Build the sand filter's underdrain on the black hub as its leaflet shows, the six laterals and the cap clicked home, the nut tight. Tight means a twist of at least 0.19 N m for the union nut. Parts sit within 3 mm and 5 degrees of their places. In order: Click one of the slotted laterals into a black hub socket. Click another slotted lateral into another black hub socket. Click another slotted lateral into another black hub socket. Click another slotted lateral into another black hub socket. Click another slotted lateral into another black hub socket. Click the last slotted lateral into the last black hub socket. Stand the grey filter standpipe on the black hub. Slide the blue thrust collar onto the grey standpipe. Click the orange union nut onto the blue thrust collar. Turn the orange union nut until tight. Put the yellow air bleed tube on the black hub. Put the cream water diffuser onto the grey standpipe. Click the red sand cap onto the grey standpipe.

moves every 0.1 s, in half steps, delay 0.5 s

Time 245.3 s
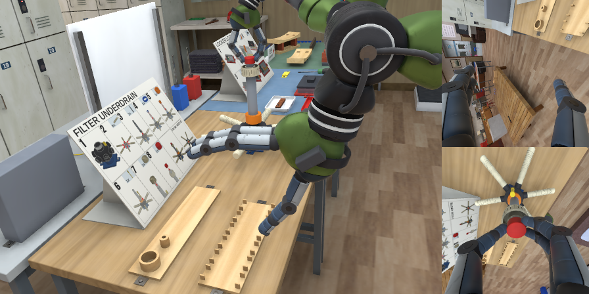C527 R517572538503600492600497507023t500480645i512518645m488521646e576542474 L499570356419556518555583488126t500575645i512426647m488426647e619530331

Rt500522491
Rt500517494i500488496m500484494
R501494497t500506499i500496499m500494499
R502498496t500499500i500501500m500501500
Rt500498500i500502500m500502500
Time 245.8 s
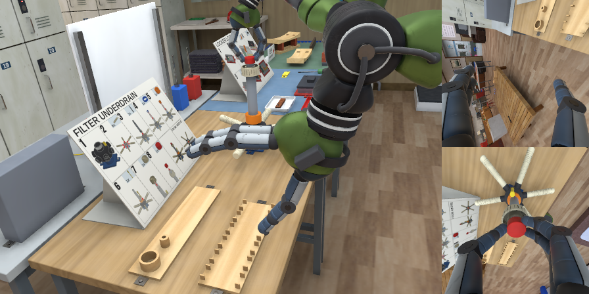C527 R517572539503600492600497507023t500480645i512518646m488521646e575542474 L499570356419556518555583488126t500575645i512426647m488426647e619530331

R502500496t500497500i500503500m500503500
Rt500496500i500504500m500504500
Rt500493500i500508500m500506500
Rt500495500m500504500
hold
Rt500499500m500501500
hold
